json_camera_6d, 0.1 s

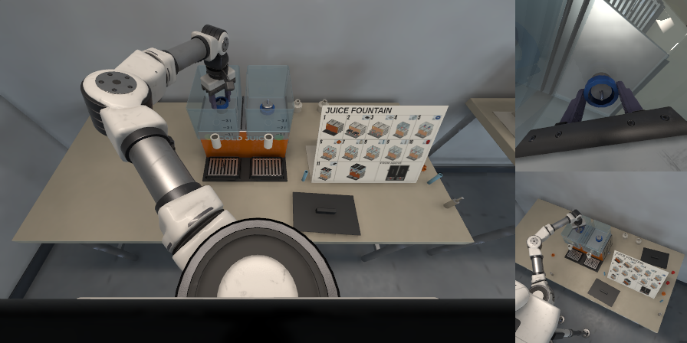R -138 -261 770, -8 47 88, -71 59 -38, 55. Base. Head 0 58. Camera 727, 0 -53 -85
{"arm": {"position": [-0.138, -0.261, 0.770], "rotation": [0.697, 0.654, -0.293, -0.713, 0.589, -0.379], "gripper": 0.055}, "base": [0.000, 0.000, 0.000], "head": [0.000, 1.011]}

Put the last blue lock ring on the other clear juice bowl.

{"arm": {"position": [-0.138, -0.259, 0.774], "rotation": [0.697, 0.655, -0.292, -0.713, 0.589, -0.379], "gripper": 0.045}, "base": [0.000, 0.000, 0.000], "head": [0.000, 1.010]}
